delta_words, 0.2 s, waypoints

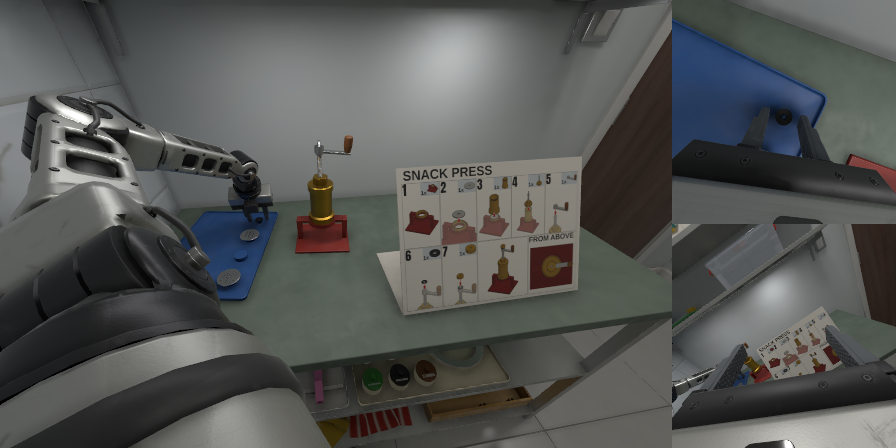R 361 14 54, 5 7 100, 95 31 -7, 110. L -243 422 621, -7 93 36, 98 0 20, 40. Base. Head 50 36. Camera 1232, 0 59 81, 100 0 0

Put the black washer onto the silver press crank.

L down 7 away 2 tipaway 0 E499500
